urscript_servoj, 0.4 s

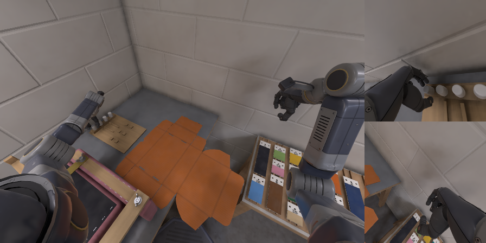R joints 29 56 -18 101 25 -116 6, 523 -279 303, 0 0 -100, 100 0 0, 18, tips 17 24 106, 17 70 107, 6 44 74, -10 40 66, -21 39 60. L joints 50 66 -71 36 24 -80 90, 532 606 48, 0 -1 -100, 16 -99 0, 35, tips 15 -22 124, 24 -72 125, 6 -72 125, -10 -40 67, -22 -39 60. Torso joints 620. Base. Camera 112 13 659, 66 10 -75, 16 -99 0
servoj([0.4977, 0.9797, -0.3080, 1.7707, 0.4390, -2.0193, 0.0998]) # right
rq_move(208) # right
set_thumb([0.017, 0.024, 0.106]) # right
set_index([0.017, 0.070, 0.107]) # right
set_middle([0.006, 0.044, 0.074]) # right
set_ring([-0.010, 0.040, 0.066]) # right
set_little([-0.021, 0.039, 0.060]) # right
servoj([0.8696, 1.1565, -1.2458, 0.6331, 0.4211, -1.3883, 1.5780]) # left
rq_move(161) # left
set_thumb([0.015, -0.022, 0.124]) # left
set_index([0.024, -0.072, 0.125]) # left
set_middle([0.006, -0.072, 0.125]) # left
set_ring([-0.010, -0.040, 0.067]) # left
set_little([-0.022, -0.039, 0.060]) # left
set_torso([0.620])
set_base([0.000, 0.000, 0.0000])

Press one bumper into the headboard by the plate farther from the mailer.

set_thumb([0.018, 0.024, 0.106]) # right
set_middle([0.005, 0.043, 0.074]) # right
servoj([0.8672, 1.1508, -1.2456, 0.6265, 0.4173, -1.3791, 1.5809]) # left
rq_move(172) # left
set_thumb([0.015, -0.026, 0.124]) # left
set_index([0.024, -0.068, 0.125]) # left
set_middle([0.006, -0.069, 0.125]) # left
set_ring([-0.010, -0.040, 0.066]) # left
set_little([-0.021, -0.039, 0.060]) # left
set_base([0.000, 0.000, 0.0001])
